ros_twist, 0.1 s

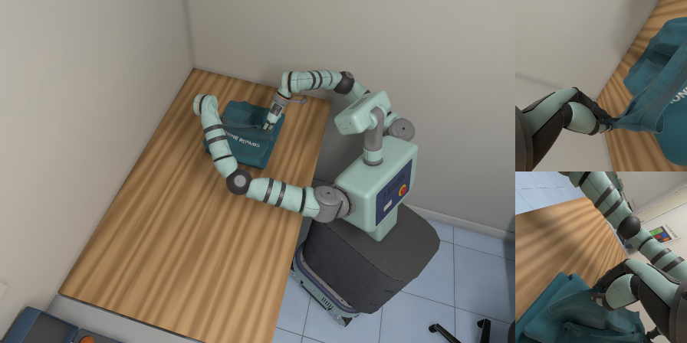R 512 137 1000, 23 6 -97, -31 95 -2, 2, tips 12 33 103, 17 47 105, 3 47 104. L 735 260 1001, 29 6 -95, -57 81 -12, 0, tips 12 -32 106, 18 -43 106, 4 -36 104. Base. Camera -74 846 2061, 37 -42 -83, -70 -71 5

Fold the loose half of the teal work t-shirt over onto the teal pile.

right_twist: {linear: {x: 0.000, y: 0.003, z: 0.006}, angular: {x: 0.00, y: 0.00, z: 0.00}}
right_gripper: {position: 0.000}
right_thumb: {thumb_x: 0.000, thumb_y: 0.000, thumb_z: 0.000}
right_index: {index_x: 0.000, index_y: 0.000, index_z: 0.000}
right_middle: {middle_x: 0.000, middle_y: 0.000, middle_z: 0.000}
left_twist: {linear: {x: 0.001, y: -0.003, z: 0.002}, angular: {x: 0.00, y: 0.00, z: 0.00}}
left_gripper: {position: 0.000}
left_thumb: {thumb_x: 0.000, thumb_y: 0.000, thumb_z: 0.000}
left_index: {index_x: 0.000, index_y: 0.000, index_z: 0.000}
left_middle: {middle_x: 0.000, middle_y: 0.000, middle_z: 0.000}
cmd_vel: {linear: {x: 0.000, y: 0.000}, angular: {z: 0.00}}
